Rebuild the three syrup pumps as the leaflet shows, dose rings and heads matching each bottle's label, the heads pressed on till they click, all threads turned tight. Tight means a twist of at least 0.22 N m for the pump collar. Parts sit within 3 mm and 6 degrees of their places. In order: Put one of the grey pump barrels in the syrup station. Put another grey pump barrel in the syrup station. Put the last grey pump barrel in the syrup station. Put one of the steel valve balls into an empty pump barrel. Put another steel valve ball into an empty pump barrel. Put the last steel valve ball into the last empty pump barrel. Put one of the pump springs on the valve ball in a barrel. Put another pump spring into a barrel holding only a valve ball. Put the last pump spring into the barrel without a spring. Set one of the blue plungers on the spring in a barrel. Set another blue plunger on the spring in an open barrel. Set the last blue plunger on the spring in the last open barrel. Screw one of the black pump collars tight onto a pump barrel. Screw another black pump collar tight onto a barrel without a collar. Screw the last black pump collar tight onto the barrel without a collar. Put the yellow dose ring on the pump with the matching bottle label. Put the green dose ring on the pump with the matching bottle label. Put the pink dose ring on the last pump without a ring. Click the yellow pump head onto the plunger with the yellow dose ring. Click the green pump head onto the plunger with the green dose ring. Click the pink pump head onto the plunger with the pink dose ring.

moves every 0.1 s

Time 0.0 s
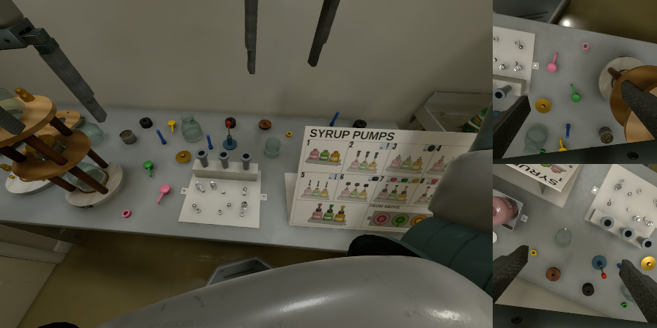C554 R520550347500600500403500477128e602498328 L414560313500600500403500477128e352508258 E486554

R501499499 L501499499
E490498
E465494
E432489
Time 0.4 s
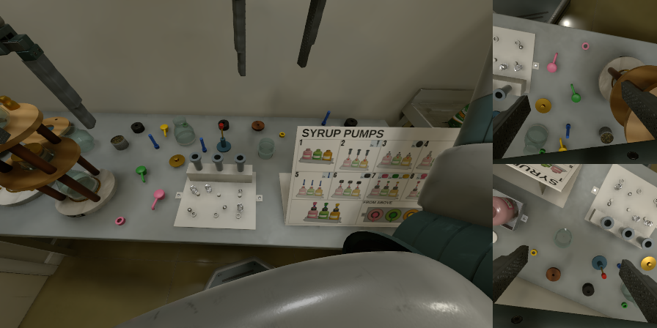C553 R511550348500600500405500470128e594499336 L408560306500600500405500469128e350508246 E482553

E404484
E393482
E402484
E430489
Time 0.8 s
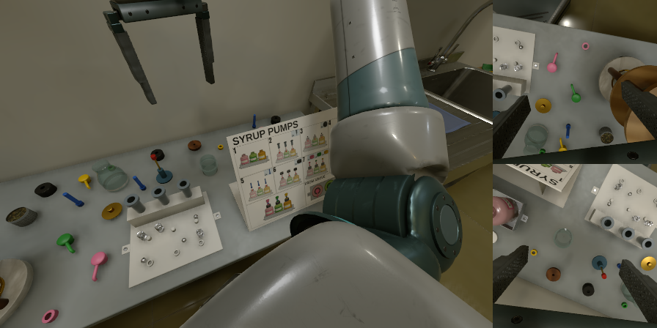C550 R466551343500600500423500436128e547500363 L387561265500600500423500436128e355509188 E460549

hold
hold
hold
hold
hold
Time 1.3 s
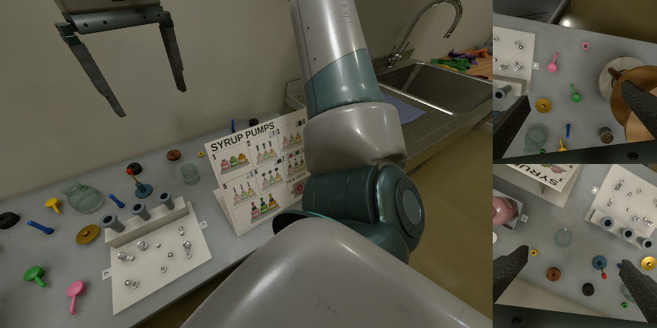C548 R451552337500600500432500426128e529500368 L383562249500600500433500426128e362510169 E452548

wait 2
E511502
E536507
E569514
E596520
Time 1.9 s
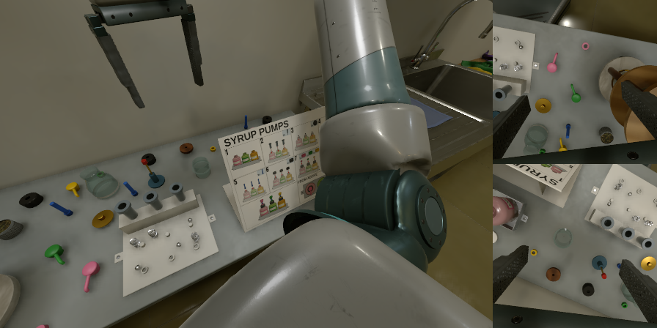C550 R465551343500600500424500435128e546500363 L386561264500600500424500435128e355509187 E459550

E605522
E593520
E563514
hold
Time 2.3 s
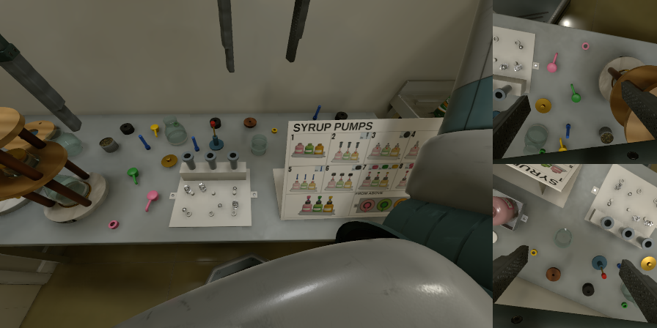C555 R512549348500600500404500471128e595498335 L409559307500600500405500470128e350507248 E482554

hold
hold
hold
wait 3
R500497499 L500497499
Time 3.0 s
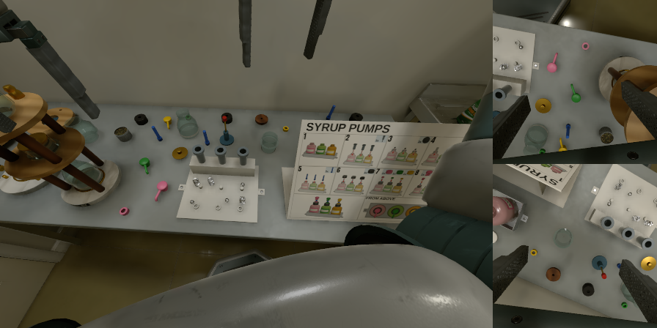C556 R518549347500600500403500475128e600498331 L412559311500600500403500475128e351507255 E485555

R500491499e499493501 L500491499e500493501
R500484499e499485501 L500483499e500485501
R501476498e499478501 L501476499e500477502
R501470498e499474501 L501470498e501473502
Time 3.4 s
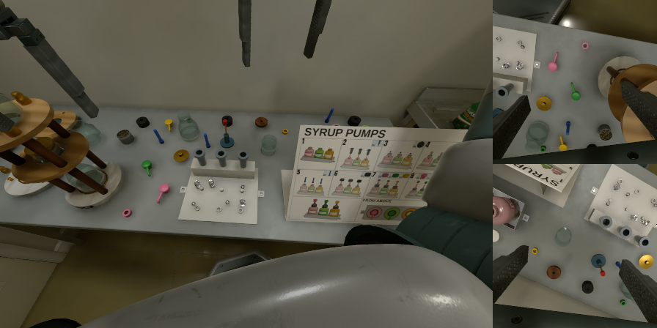C556 R518549347500600500403500475128e599499331 L412559311500600500403500475128e351508254 E485555

R501467499e498472501 L501467499e501472502
R501469499e498473501 L501469499e501472502
R501471499e499474501 L501472499e501473502
R501473499e499475501 L501473499e500474502
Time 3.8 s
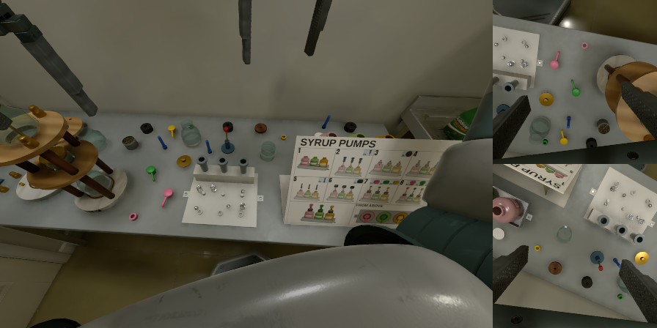C556 R518548347500600500403500475128e599498330 L412558311500600500403500475128e351508254 E485555

R501473499e499474501 L500473499e500474502
R500472499e499473501 L500471499e500474502
R500472499e499474501 L500472499e500473502
R500472499e499474501 L501472499e500473502
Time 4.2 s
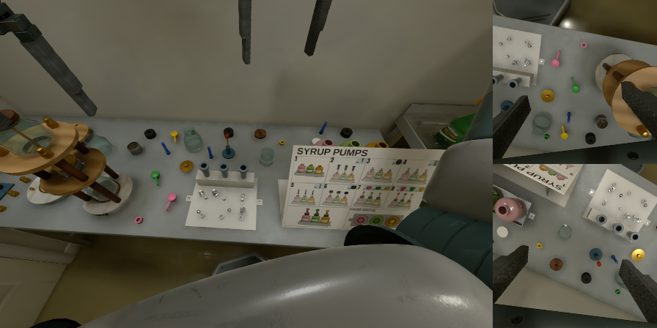C556 R518548347500600500403500475128e599497330 L412557311500600500403500475128e351507254 E485555

R501472499e499474501 L501472499e501473502
R501473499e499475501 L501473499e500474502
R501474498e499475501 L501474498e500475502
R501477498e500477502 L501477498e499476502
